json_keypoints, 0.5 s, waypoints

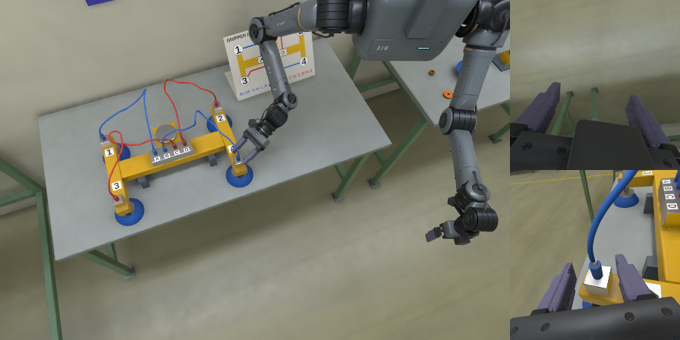R 291 -538 168, 57 -67 -46, -76 -65 0, 56. L 618 177 179, 0 0 -100, 0 -100 0, 94. Base. Camera 911 -497 1335, -43 1 -90, 1 100 1
{"right": {"points": [221.7, -456.8, 223.6, 319.4, -513.3, 167.9, 261.7, -562.4, 167.9]}, "left": {"points": [617.5, 177.0, 298.7, 617.5, 120.0, 178.7, 617.5, 234.0, 178.7]}, "base": [0.0, 0.0, 0.000]}

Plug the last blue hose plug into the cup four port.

{"right": {"points": [211.4, -445.1, 231.3, 310.6, -500.4, 175.6, 249.8, -552.1, 175.8]}, "left": {"points": [617.6, 177.0, 298.7, 617.7, 120.0, 178.7, 617.7, 234.0, 178.7]}, "base": [-0.1, -0.1, 0.000]}
